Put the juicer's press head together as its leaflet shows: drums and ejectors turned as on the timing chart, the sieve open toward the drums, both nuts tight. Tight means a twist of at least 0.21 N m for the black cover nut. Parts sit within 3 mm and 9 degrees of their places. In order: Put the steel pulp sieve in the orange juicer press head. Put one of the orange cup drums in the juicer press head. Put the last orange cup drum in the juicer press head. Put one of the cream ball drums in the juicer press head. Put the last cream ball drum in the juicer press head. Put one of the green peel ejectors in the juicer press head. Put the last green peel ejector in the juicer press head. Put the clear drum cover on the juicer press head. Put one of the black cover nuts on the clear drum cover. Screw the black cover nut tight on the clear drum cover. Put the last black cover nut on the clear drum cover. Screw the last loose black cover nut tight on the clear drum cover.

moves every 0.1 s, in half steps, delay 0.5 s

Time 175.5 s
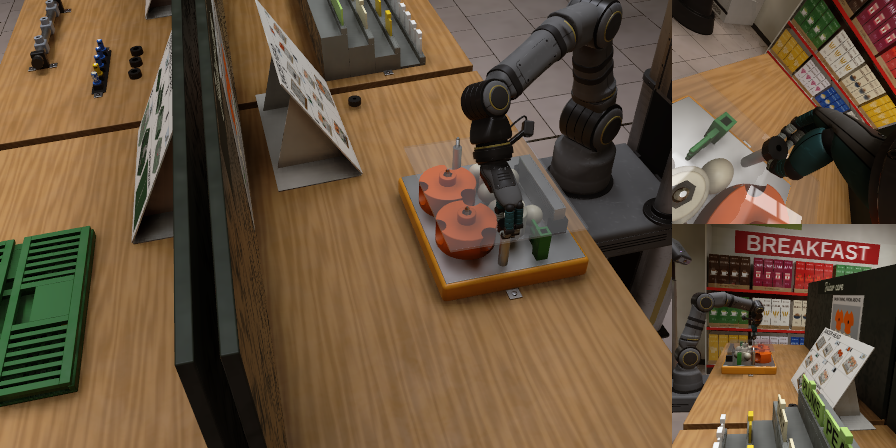C543 R555706462500600502506502400023t511521604i518559605m503555605e606653542

R500496492498642506500
R500494492498648506500
R498494492500650506500
R498496492500652506500
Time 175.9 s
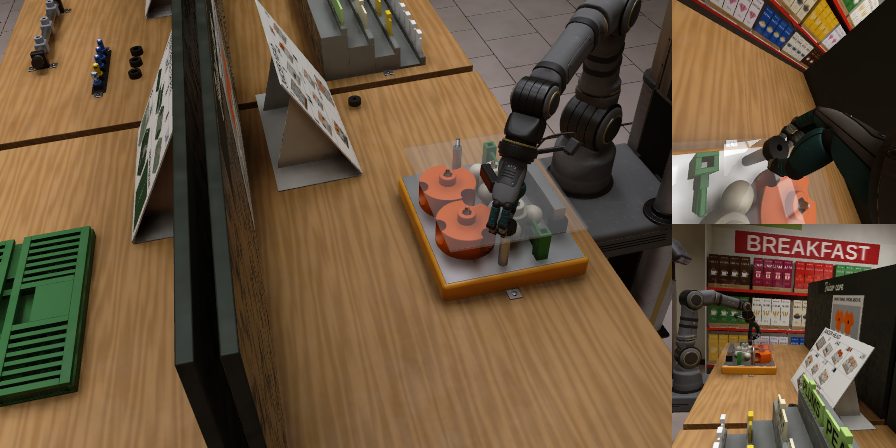C543 R556706463502600502436503423022t510522604i518559605m503555605e615652547

R498496492502652504500t507513497
R498496494502642504500
R496496494502624502500t509513497i500493498m501495498
R498496494502594502500
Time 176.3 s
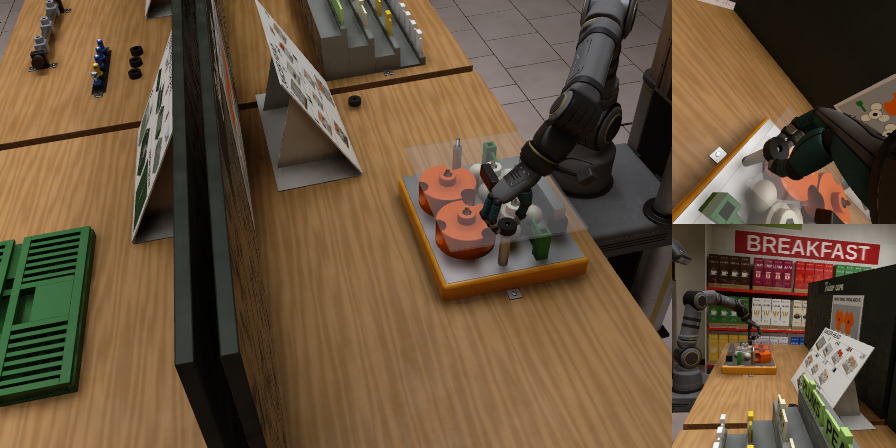C543 R556706463503600501401503487022t509522604i518558605m503555605e611653541

R496498496502558502500
R496498496t510512497i499491498m501493497e496524468
hold
hold
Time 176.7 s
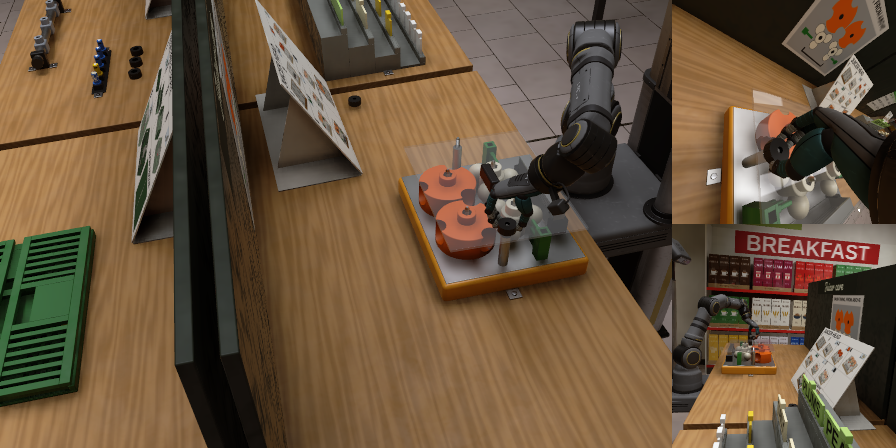C543 R556706462501600499421502562023t507522604i517558605m502555605e601661523

hold
hold
hold
R496500500
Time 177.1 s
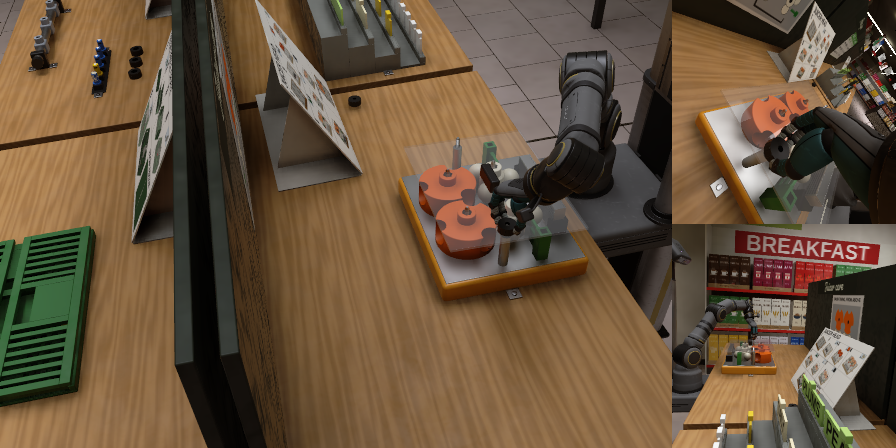C543 R556706462500600500452500588023t509523604i518559605m503557606e597668514

hold
R496500500
hold
Rt506510498i500491498m501494498
R494498498500498500500t502505499i500496499m500497499
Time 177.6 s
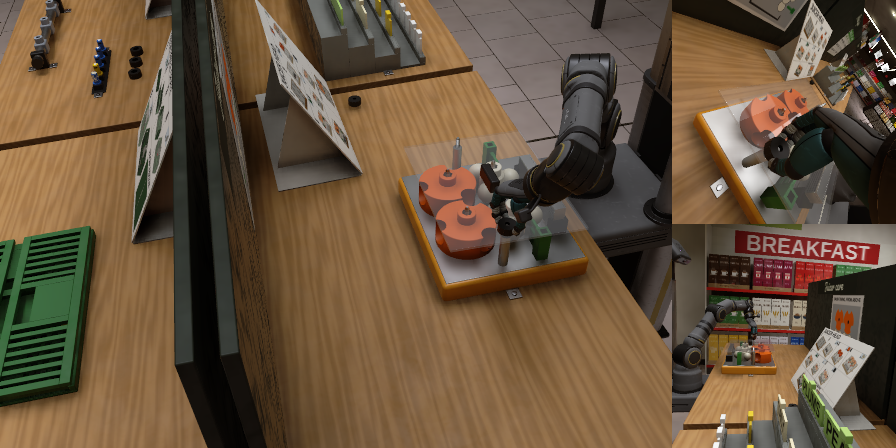C543 R556706462500600500454500589023t510523604i517560605m502557605e597668513

R492496496500494500500t499500500i500501500m500501500
R492496496500488500500t500499500
R492496496500478500500t501498500i500502500m500502500
R494498498500458500500t501498500i500502500m500501500
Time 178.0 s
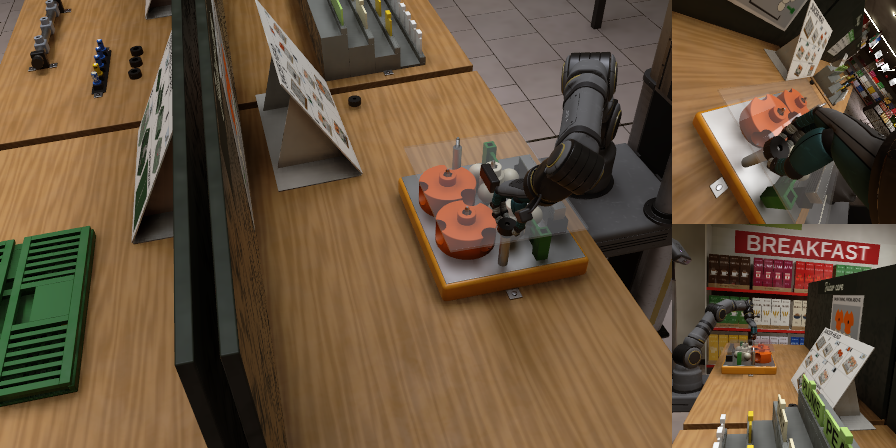C543 R557706462500600500453500589023t511523604i517560605m503556605e598668513

R498498500500432500500t501496500i500504500m501502499
R500498502500402500500t501494500i500504500m501506499
R500498504500378500500i500502500m501507499
R502498504500362500500t501496500m501504500
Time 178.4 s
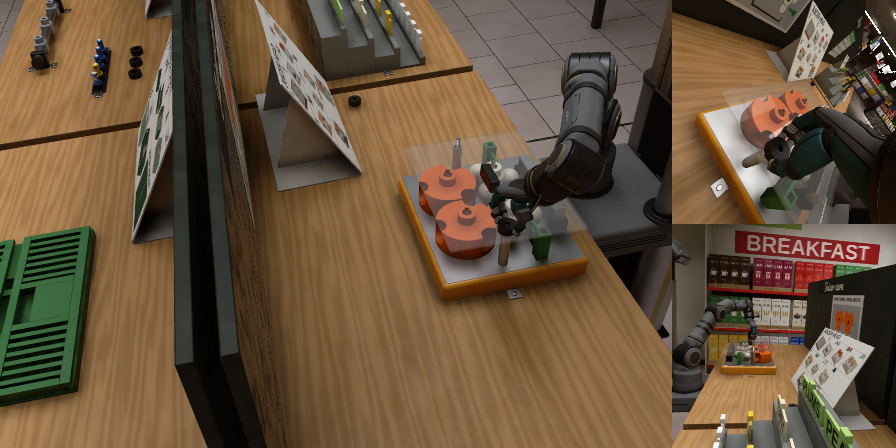C543 R556706462500600500451500587026t510521604i517561605m502558606e598668513

R502498504500354500500
R502498504500350500500
R502498506500348500500i501500500m500499500
R500498506498352500500
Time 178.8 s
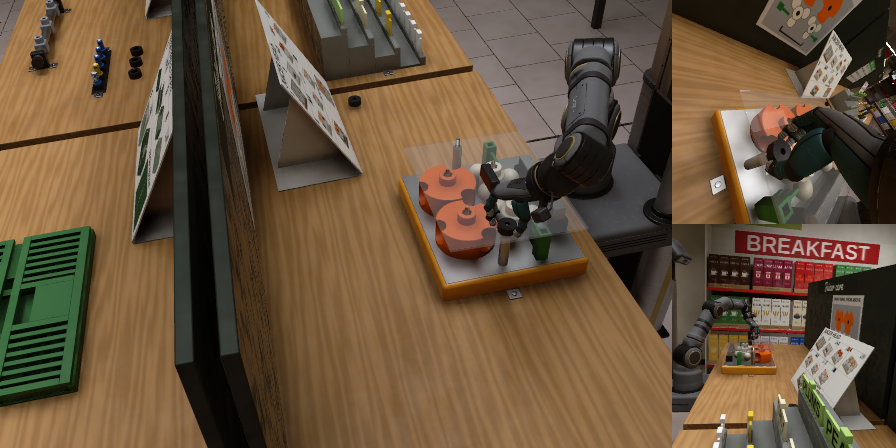C543 R555706461500600500428500569033t511517604i517565605m503562605e601662520

R496496504496358502500
R492494502494364502500
R492492502494368502500
R490492502494368502500
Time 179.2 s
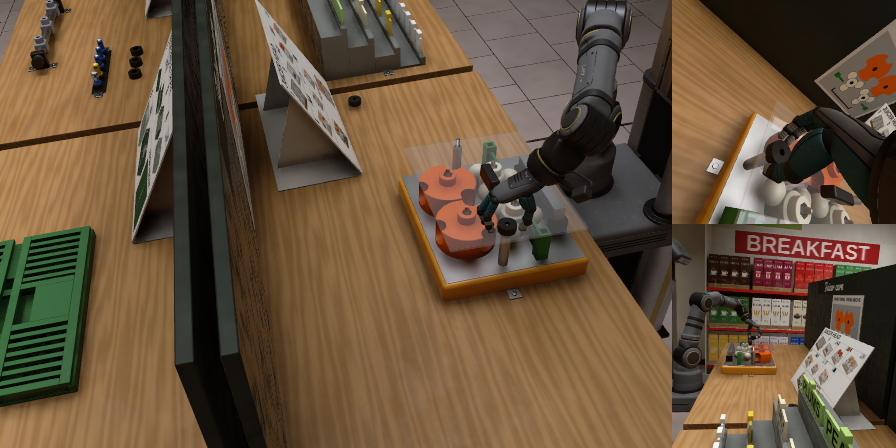C543 R556706461501600500400501500039t512514604i517565605m503566605e609654537

R492494500494362500500
R492494498494356500500
R494494496494350498500
R496496496494346498500
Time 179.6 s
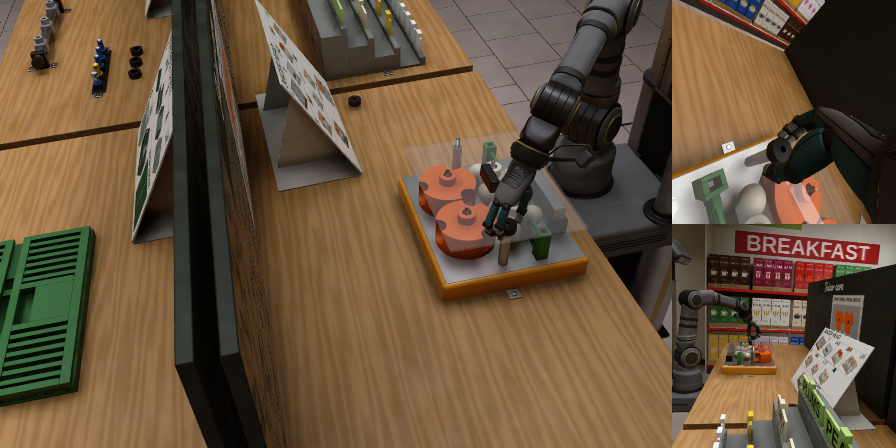C543 R557707462502600502429503430039t512513604i518565605m503565605e615652547

R496496498496346496500
R496498500498350496500
R498498502498366496500
R498500502500390496500
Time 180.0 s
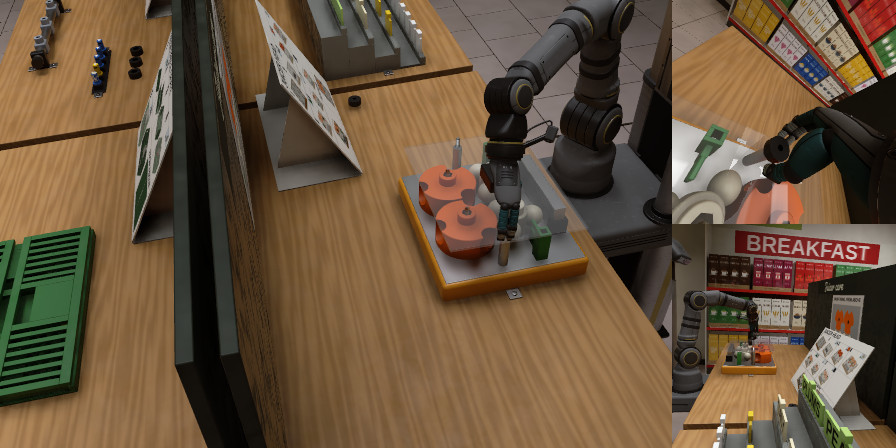C543 R556706463500600502492502400039t512513604i518565605m503565605e609653544

R498500504500428496500
hold
hold
hold
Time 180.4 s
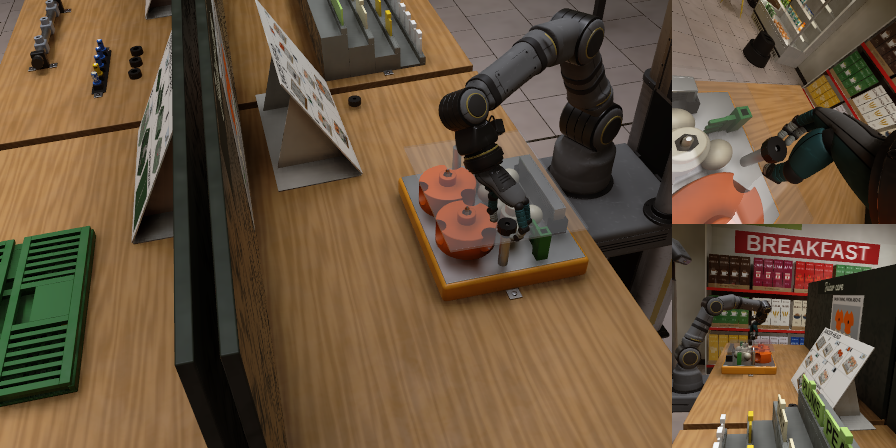C543 R555706462499600501567501426039t512513604i518565605m503565605e593659532

R500500502500498500500
hold
hold
R500498502500504500500t501503500i500496500m500497500
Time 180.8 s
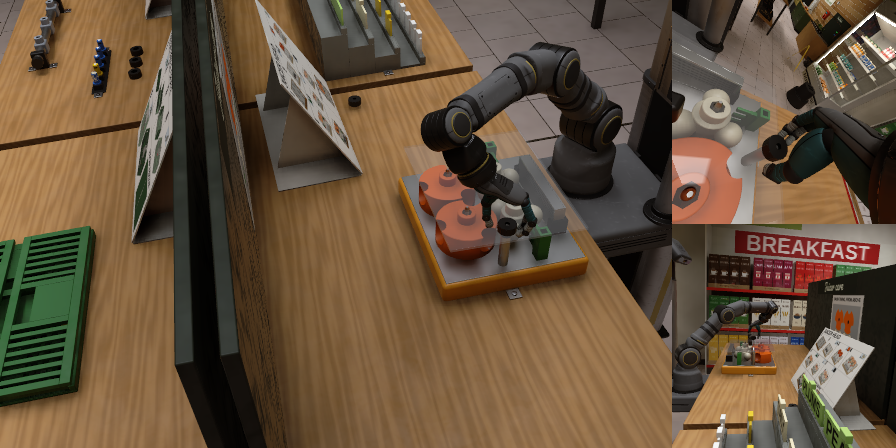C543 R555706462500600500594500465039t512513604i518565605m503565605e583669524

R500498500500508500500t501505500i500495500m500495500
R498498502500520500500i500495500
R498498502500532500500t500504500i500499500m500496500
R498498502500556500500t500503500m500496500
R500498502500580500500t500503500m500496500
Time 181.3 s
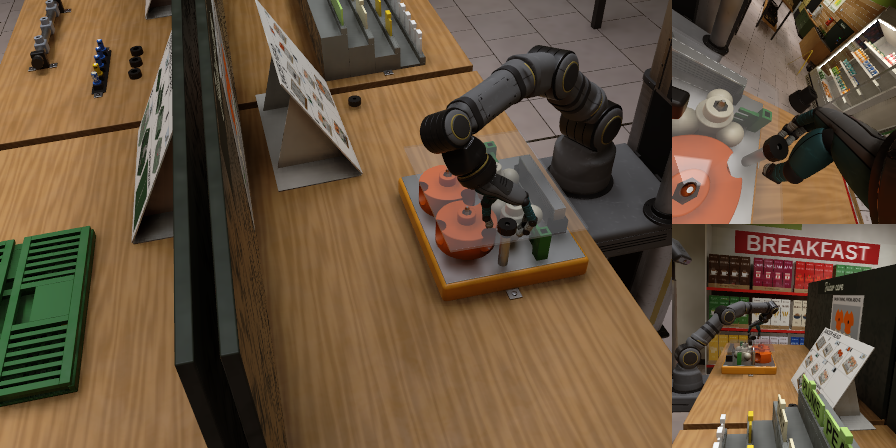C543 R555706462500600500594500467039t512514604i518565605m503565605e583669523

R500498504500606500500t500503500m500496500
R502498504500626500500t500503500m500496500
R502498504498640500500t500499500m500496500
R502498504498648502500m500495500
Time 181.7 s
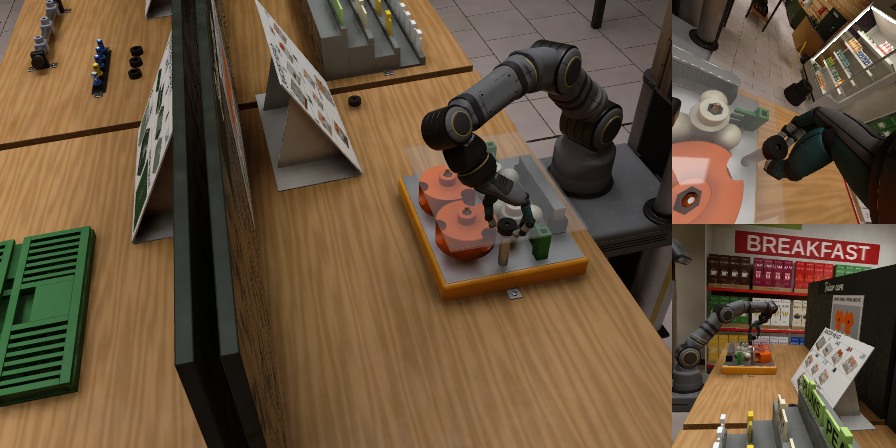C543 R555706462500600500590500457030t513518604i518562606m503560605e584668525

R502498504498650502500t502503500i500497500m500500499
R502498504498650502500t502511498i499494499m500500499
R502498502498644502500t502515496i499491498m500498498
R504496498498636502500t503514497m500496499
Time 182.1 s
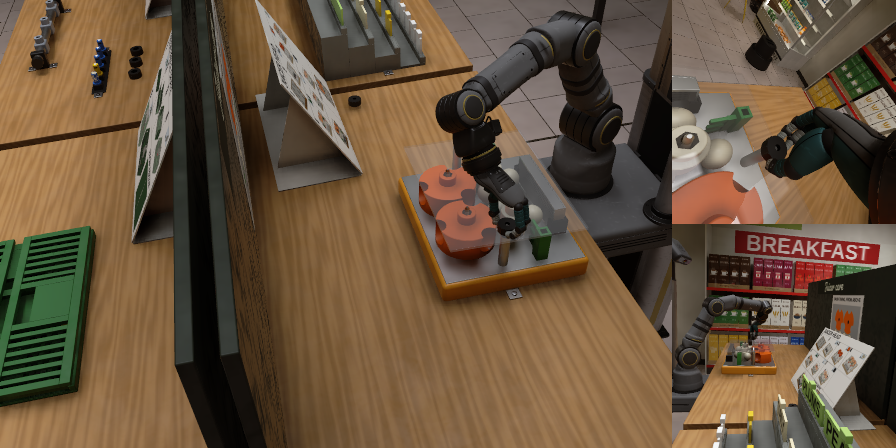C543 R555706462500600501553501415026t512520604i518562606m503555605e594659534

R504496496498632502500i500492498m500495499
R502496494496634504500
R500496494498638506500
R500494492498644506500m501495498
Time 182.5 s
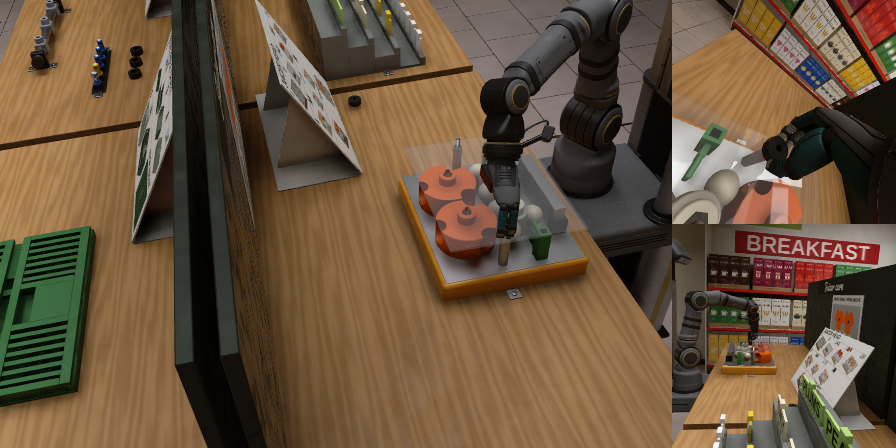C543 R555706462501600502476502403024t511521604i518560605m503555605e610652544

R498494492498648506500
R498494492500650506500
R498494492500652506500t507514496
R496494492502652504500
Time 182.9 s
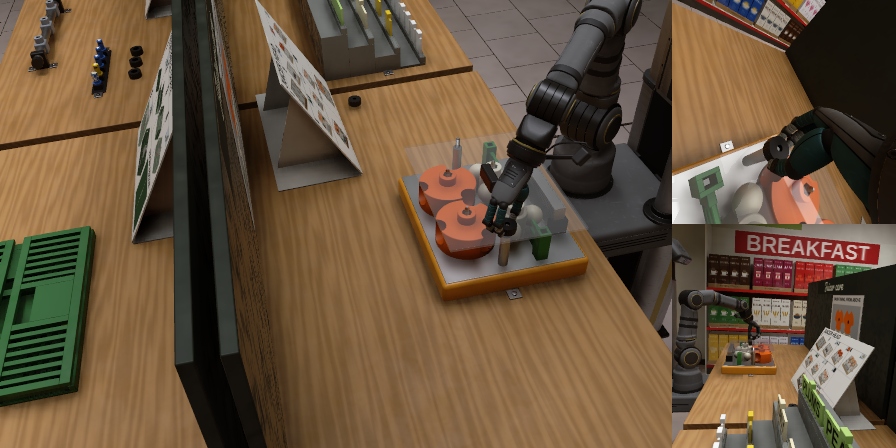C543 R556706463503600502418503443023t510522604i518559605m503555605e615652547

R496496492502642504500
R496496494504624504500t506514497
R496496494504594502500
R498498498502558502500
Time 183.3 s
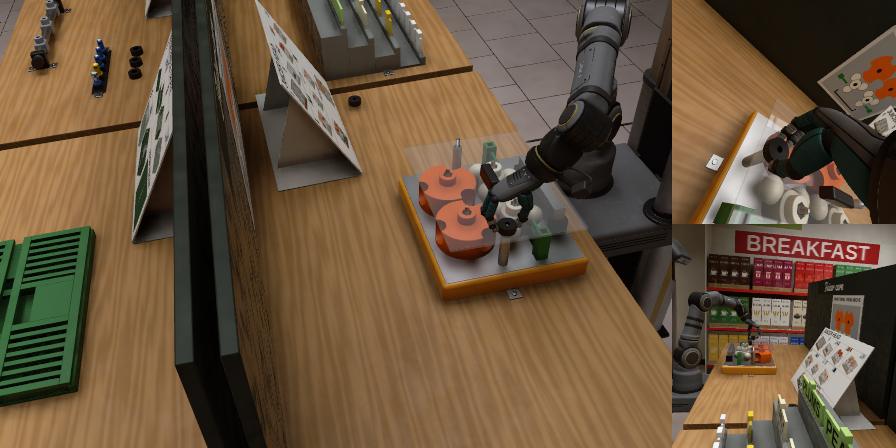C543 R556706462502600500401502517023t508521604i518558605m503555605e608654537

hold
Rt505511497i499492498m501490497
hold
hold
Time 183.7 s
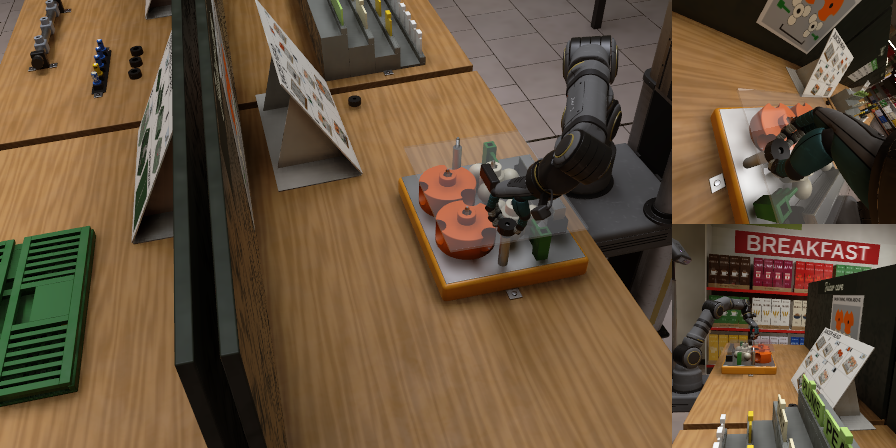C543 R556706462501600499438501578024t508522604i518559605m503558606e599663519

hold
R498500500
hold
hold
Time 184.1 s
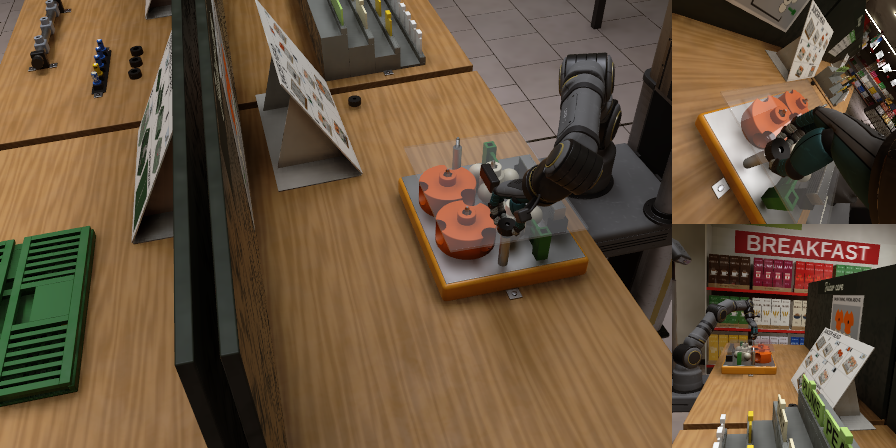C543 R556706462500600499453500588024t508523604i518559605m503558606e597668513

hold
R496498498500496500500t503507499i500495499m500495498
R496496498500492498500t500501500i500499500m500499500
R496496498500484498500t500499500i500501500m500501500
R498498498500474500500t500499500i500502500m500501500
R498498500500450500500t501498500i500502500m500502500
R498498502500424500500t501497500i500503500
R500498502500396500500t502494500i500505500m501506499
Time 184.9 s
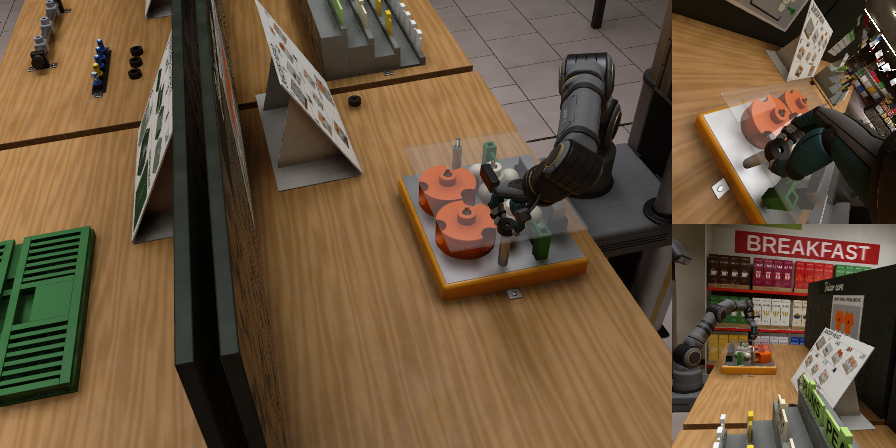C543 R556706462500600499453500588024t508522604i518559605m503558606e597668513

R500498504500374500500t503494500i500503500
R502498504500358500500m501504499
R502498506500352502500t502498500m500500499
R502498506500350502500
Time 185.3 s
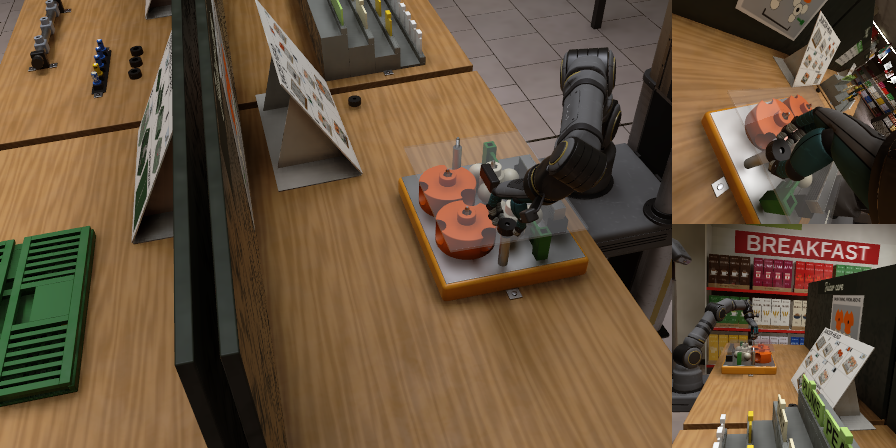C543 R556706461500600499442500582028t508521604i518561605m502561607e598666516

R500498506500350502500t501499501m500499500
R498498504498354502500
R496496504498360502500
R492494502496366502500t501500500
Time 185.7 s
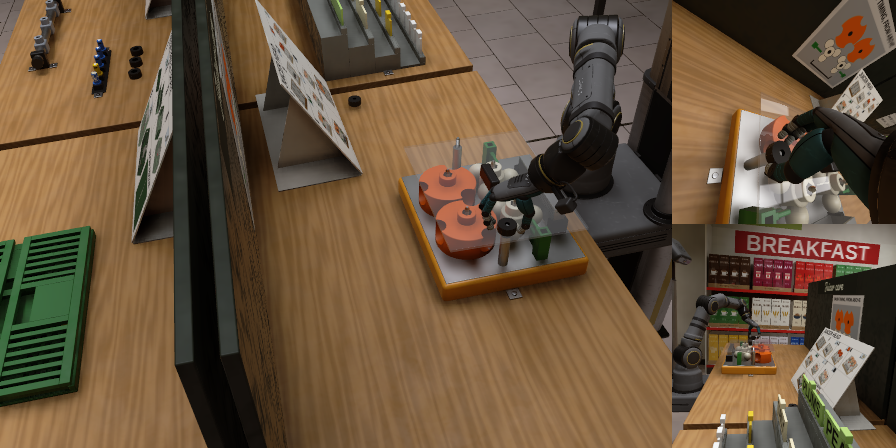C543 R556706461501600499406501534039t511515604i518565605m503566606e604657530

R492492502494368502500
R490494500494366500500
R492494498494360500500
R494494496494352498500
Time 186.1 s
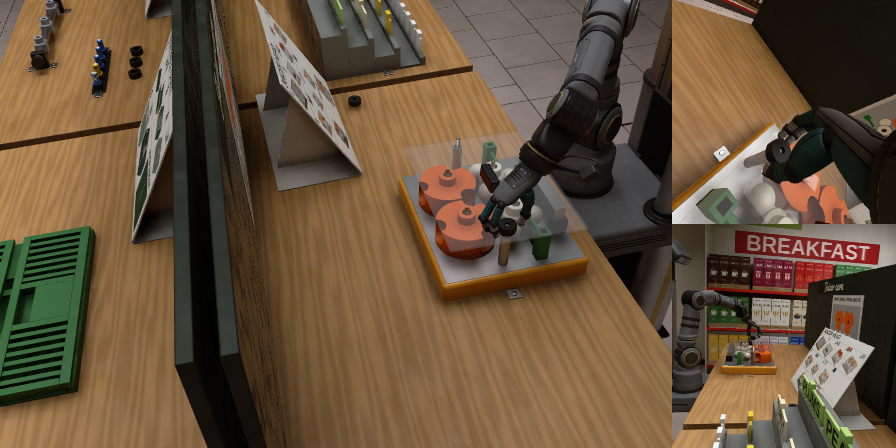C543 R556707462502600502411502455039t512513605i518565605m503565605e614652545

R494494496494348498500
R496496498496346496500
R496496500496346496500
R496498500498354496500
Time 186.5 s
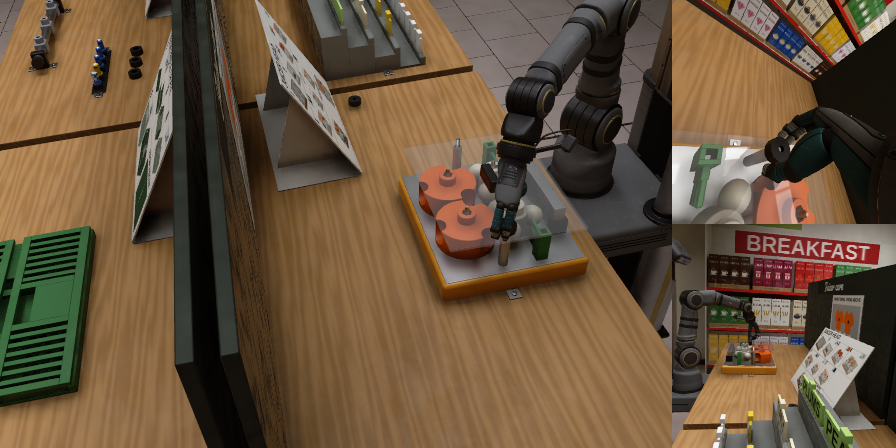C543 R556706463500600503461502408039t513513605i518565605m503565605e613652546

R496500502498372496500
R498500502500402496500
R498500504500440498500
R500500504500470498500
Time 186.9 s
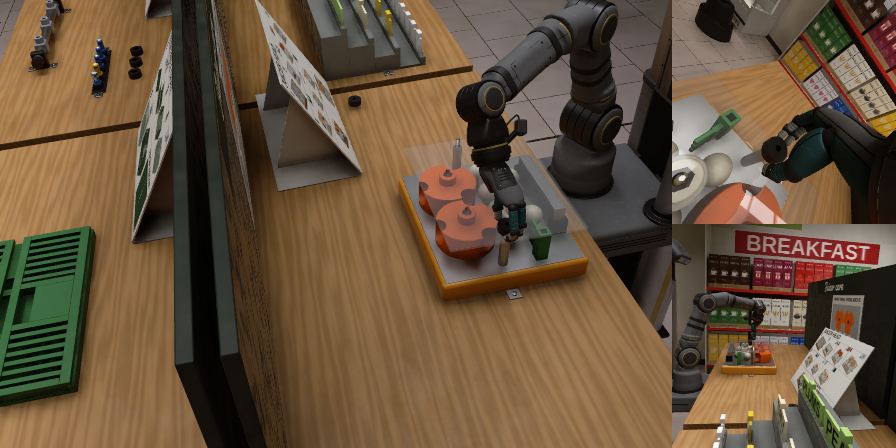C543 R555706462499600501538502408039t513513605i518565605m503565605e600655538

hold
hold
hold
hold
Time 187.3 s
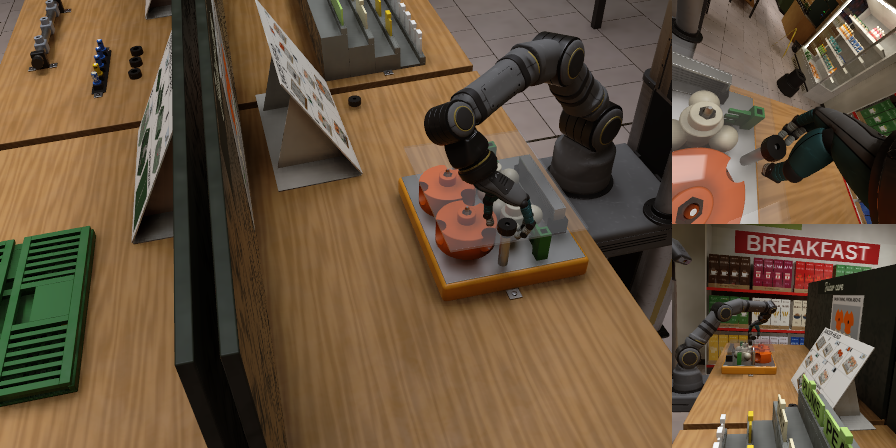C543 R555706461499600500589501455039t513513605i518565605m503565605e585666527

R498498502500502500500t500505500i500495500m500495500
R498498502500508500500
R498498502500518500500t500505500i500495500m500495500
R500498502500534500500t500505500i499500500m500495500
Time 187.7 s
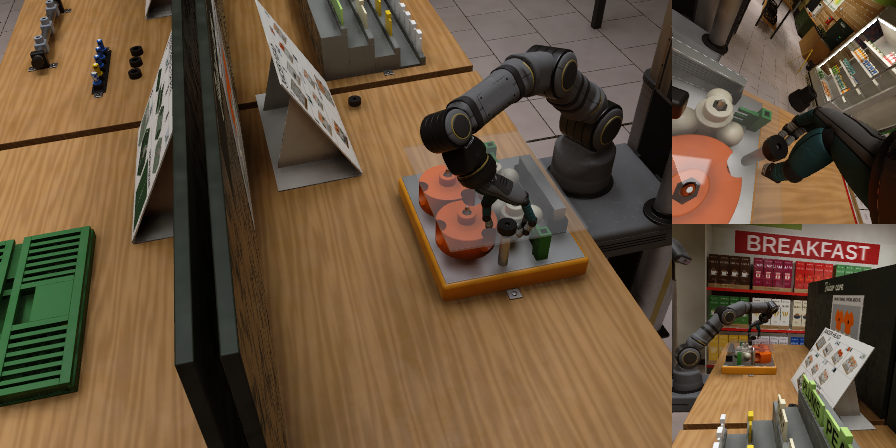C543 R555706462500600500594500467039t513513605i518565605m503565605e582669524

R500498502500556500500t500505500i500501500m500495500
R500498504500580500500t500505500i500501500m500495500
R500498504500606500500t500505500m500495500
R502498504500626500500t500502499i500498499m500499499
R502498504500640500500t502507498i500494499m500499499
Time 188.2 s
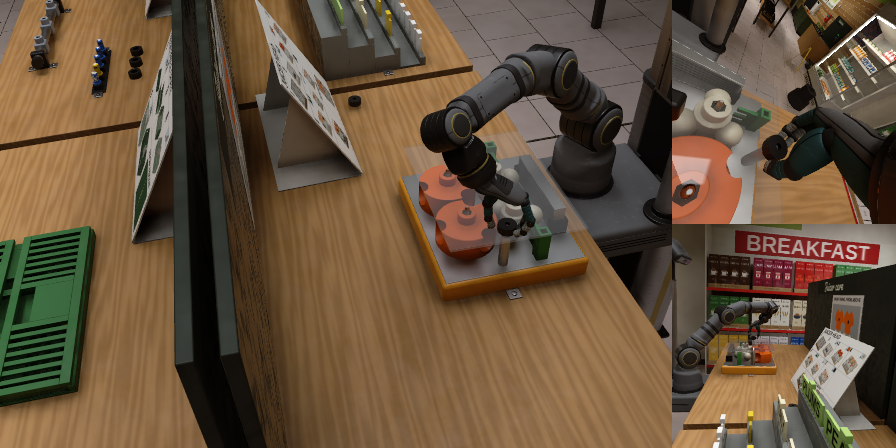C543 R555706462500600500593500464031t513518605i518562606m503560605e583669525

R502498504498648500500t504513496i499492498m500498498
R502498504498650500500t503514496i499492499m500497499
R504498502498650502500m500496499
R506498500498644502500t504513497
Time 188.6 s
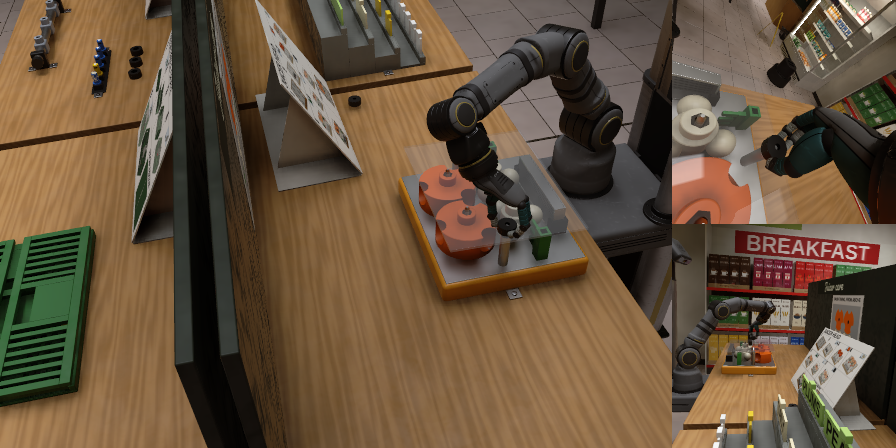C543 R555706461500600500574501433025t512522605i518563606m503555606e590661531

R506498498496638502500
R506498494496634502500
R504496492498634504500
R502496492498638504500
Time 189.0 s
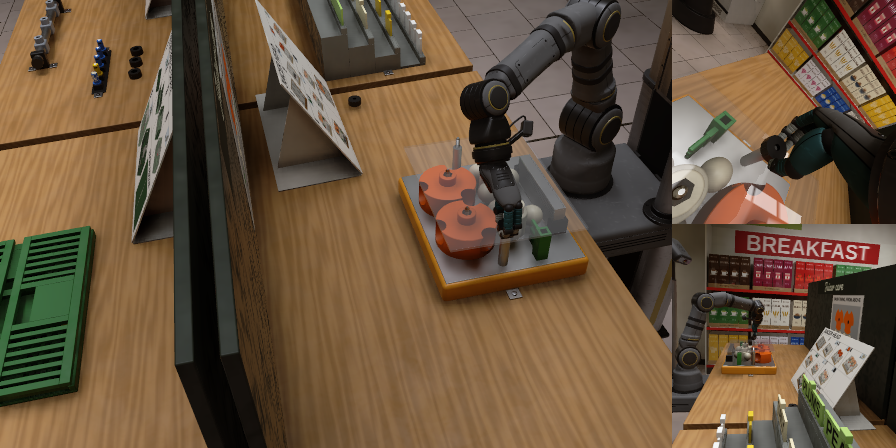C543 R555706462500600502506502400021t510523604i517559605m503554604e606653542

R502496490498642506500
R500496490498648506500t508513497
R498496490500650506500
R498496490500652506500
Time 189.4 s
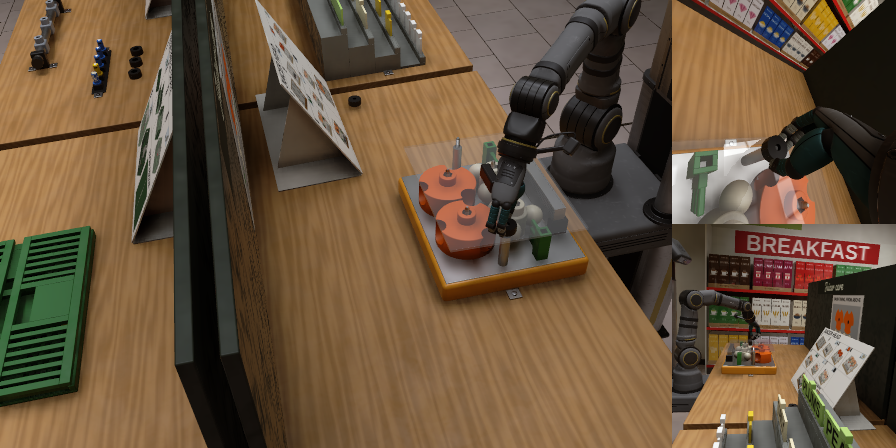C543 R555706463502600502436503423021t509523604i517559605m503554605e615652547

R496496490502652506500
R496498490502642504500t507514497
R494498490502624502500
R494498492502594502500e473566412
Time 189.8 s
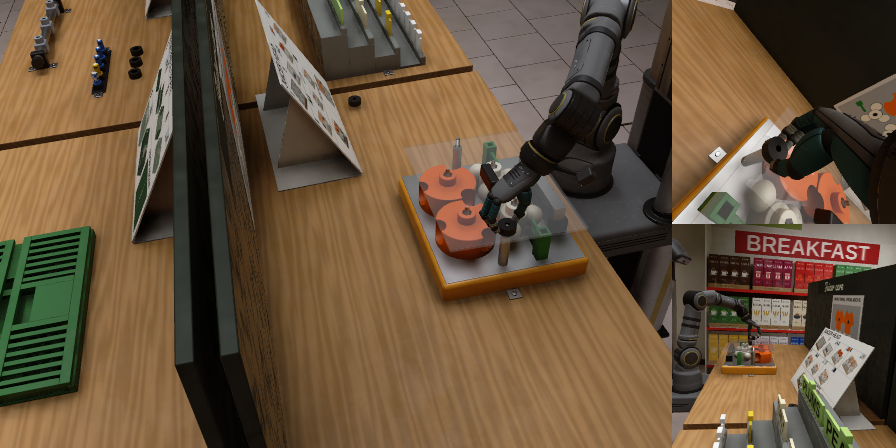C543 R556706463503600501401503487021t507523604i517558605m503554605e611653541

R494498494502558502500
hold
hold
hold
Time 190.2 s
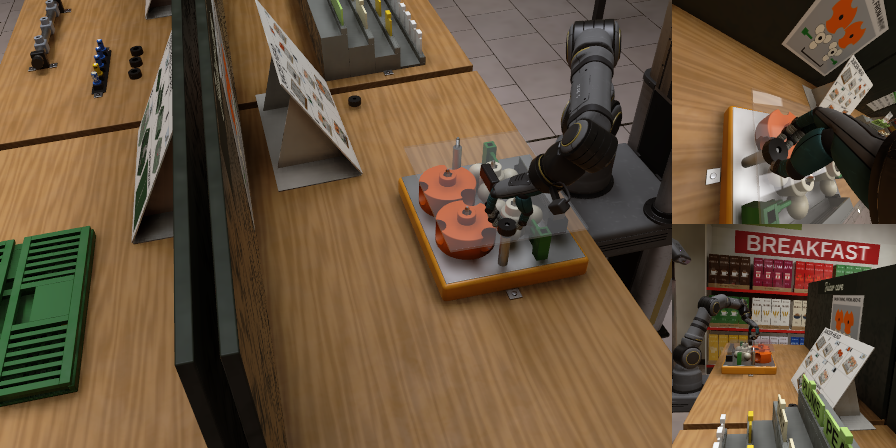C543 R556706462501600499421501562022t505523604i517559605m503555605e600660524

hold
hold
R496500500
hold
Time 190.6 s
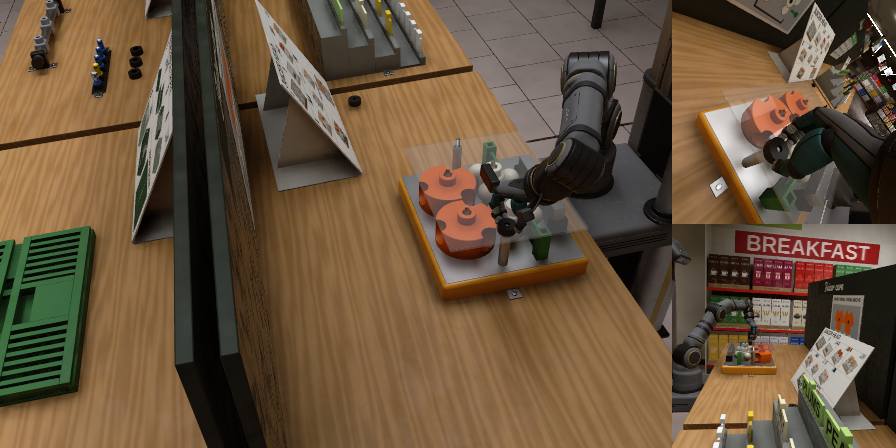C543 R556706462500600500452500588021t504525603i517560605m503557606e597668513

hold
hold
R496500500
hold
R496500500
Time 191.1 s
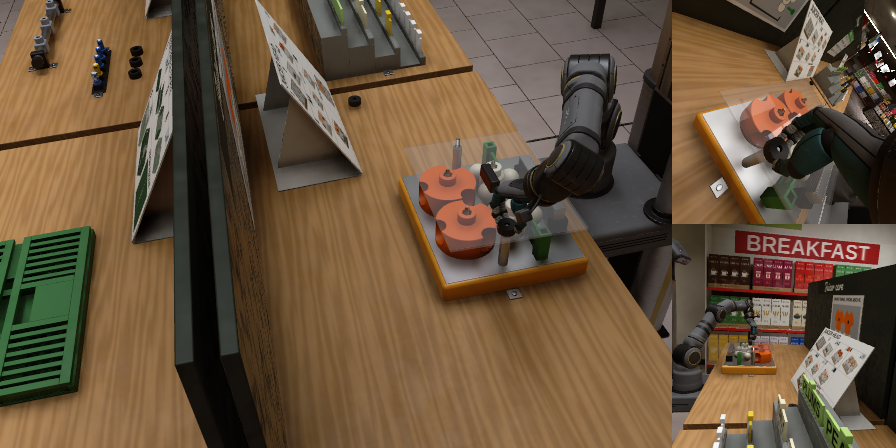C543 R556706462500600500453500588021t504525603i517560605m503557606e597668513

Rt506511497i500492498
hold
R494498498500498500500t503506499i500496499m500497499
R490496496500496500500t500501500i500501500m500501500
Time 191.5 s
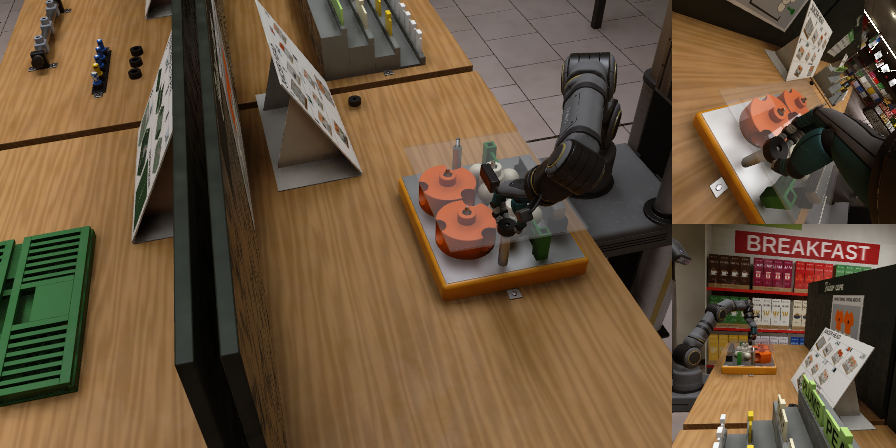C543 R557706462500600500453500588021t506525604i517560605m503557606e598668513

R490496494500490500500t500499500i500501500
R490496496500482500500t501498500i500502500m500502500
R494498498500462500500t502498500i500502500m500501500
R496498500500438500500t502498500i500503500m500501499
R498498502498408498500t504491500i500506500m501506499
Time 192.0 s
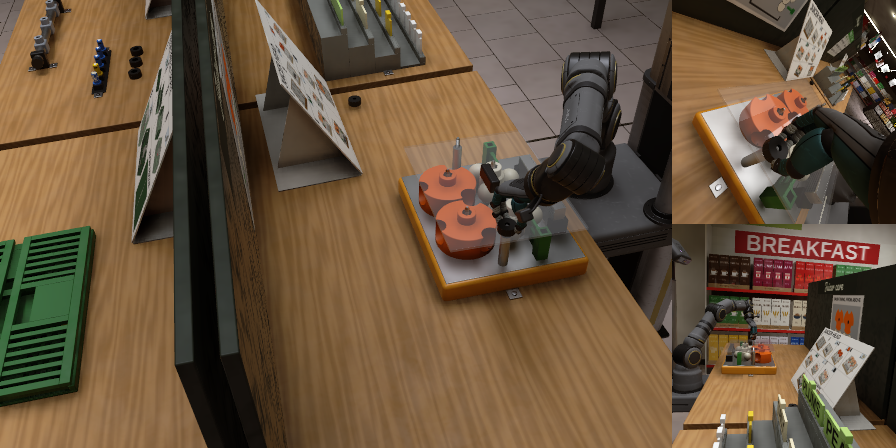C543 R557706462500600500453500588021t506524604i517560605m503556605e598668514

R500498502500382500500t506490500i500504500m501506499
R500498504500364500500t506493500i501501500m501505500
R502498504500354500500t504498500i501498500m501501500
R502498504500350500500t502501500
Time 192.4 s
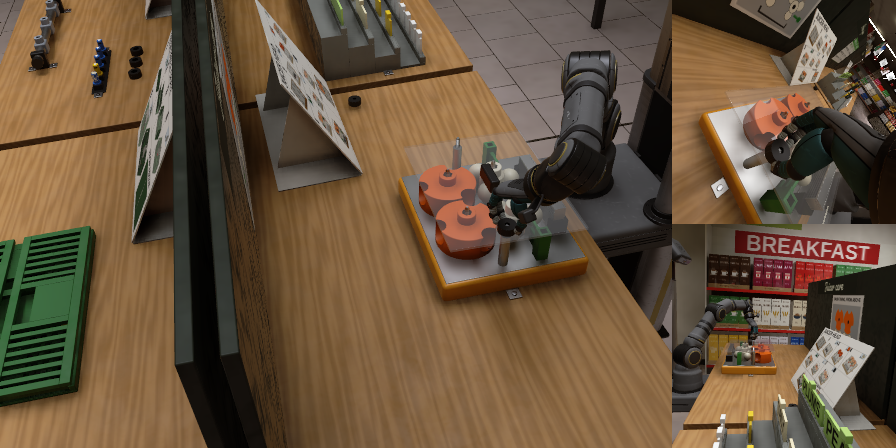C543 R556706461500600500446500584028t505521604i517562605m502560606e598667514

R502498504500348500500m500499500
R500498506498352500500
R498498506496358502500
R494496504496364502500
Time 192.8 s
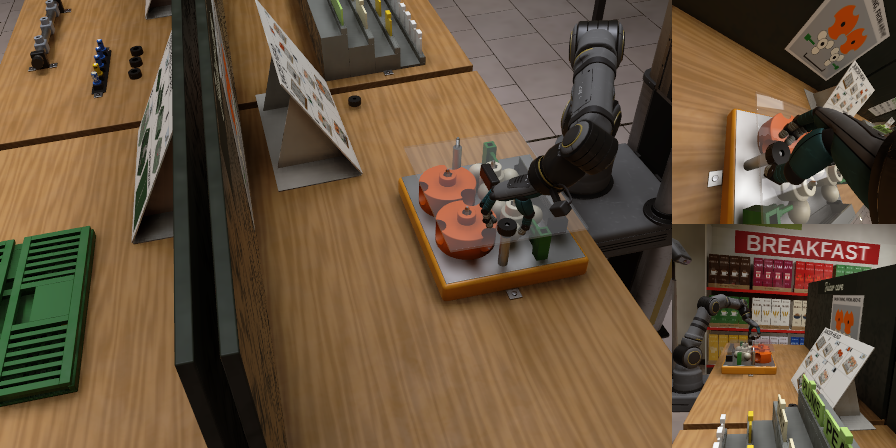C543 R555706461501600500410501543042t511512604i517567605m503566605e604658528

R492494502494368502500
R490492500494368502500
R492494500494362500500
R492494498494356500500
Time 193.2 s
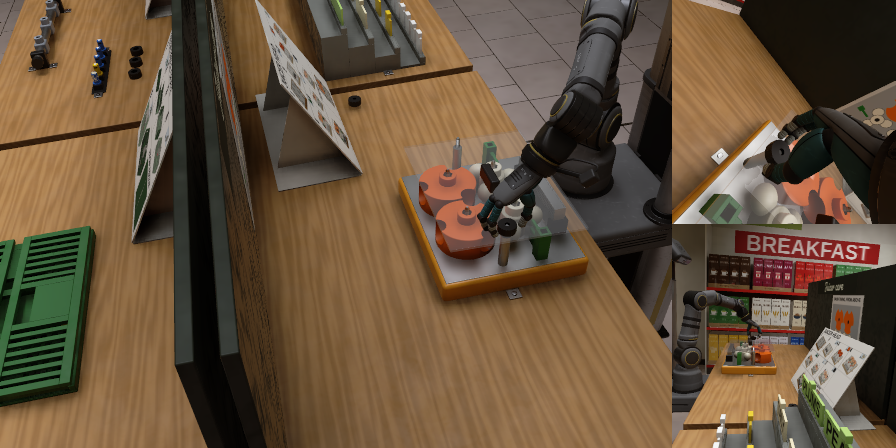C543 R556706462502600502407503464040t513513604i518565605m504565605e613652543

R494494496494350498500
R496494496494348498500
R496496498496346496500
R498498500498348496500
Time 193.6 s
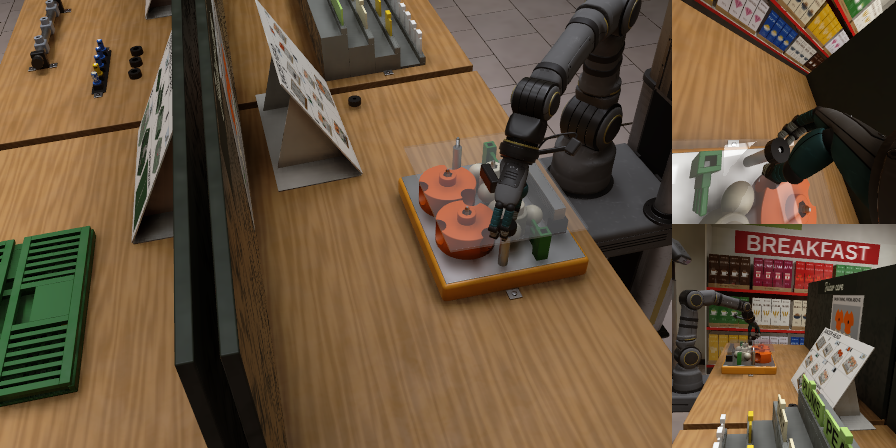C543 R556706462501600503454503411039t513513604i518565605m503565605e614652547

R496500502498362496500
R498500502498384496500
R498500502500420496500
hold
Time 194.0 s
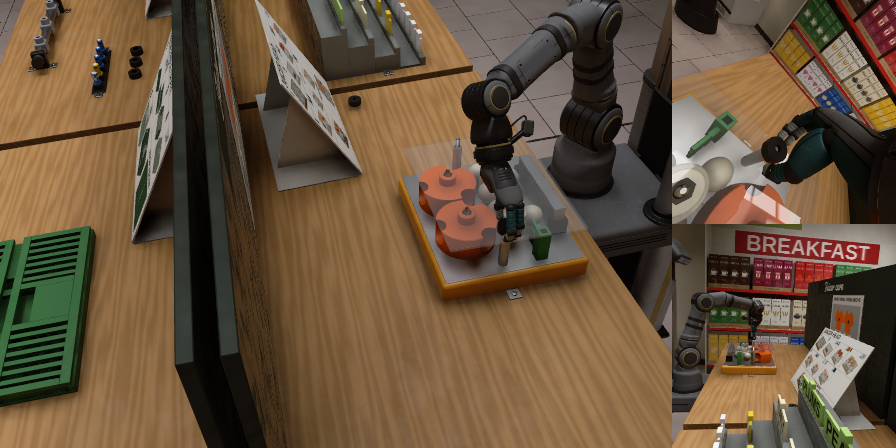C543 R555706462499600502528502404039t513513604i518565605m503565605e602655539

hold
hold
hold
hold
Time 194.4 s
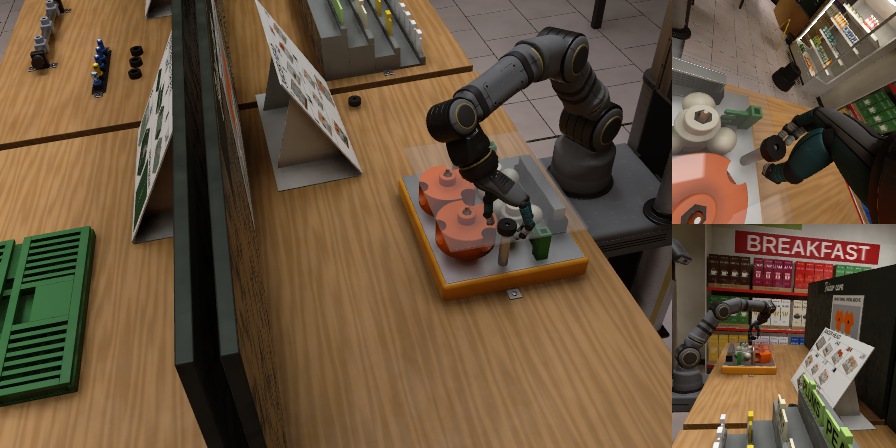C543 R555706461499600500586501449039t513513604i518565605m503565605e586665527

R500498502500502500500t500502500i500498500m500498500
R500498502500508500500t500505500i500495500m500495500
R500498504500518500500
R498498504500534500500i500495500m500495500
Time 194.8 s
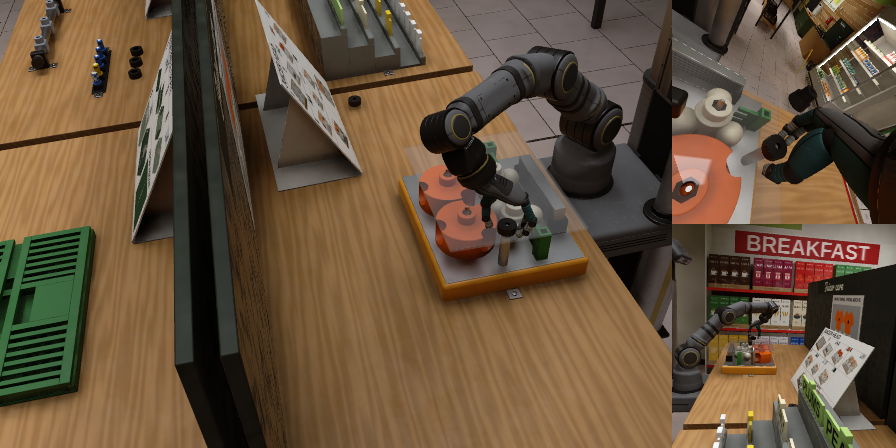C543 R555706461500600500594500467039t513513604i518565605m503565605e582670523

R498498504500556500500t500503500i500501500m500495500
R498498502498580500500m500495500
R500498502498606500500t500503501m500495500
R502498504500626500500t500503501m500495500
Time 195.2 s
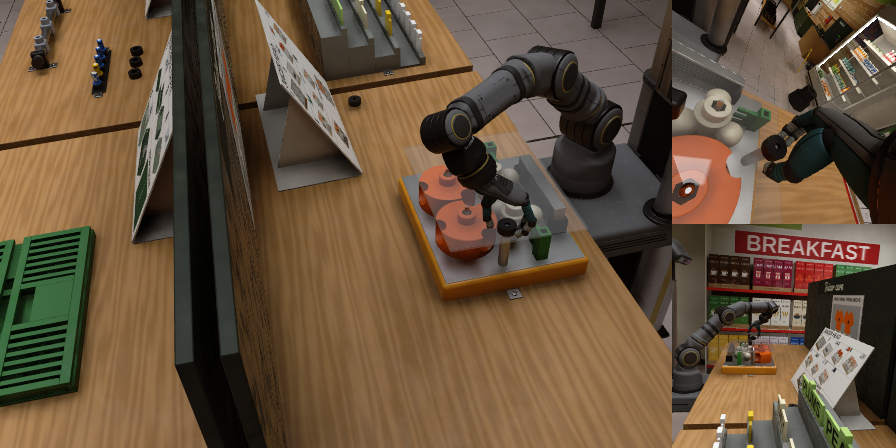C543 R555706461500600500594500465034t513516604i518563605m503562605e583669523

R502498504500640500500t500504500m500495500
R502500504500646500500t501500500m500495500
R502500504498650500500t502506498i500497499m500499499
R502498504498650502500t503512497i499493499m500498498
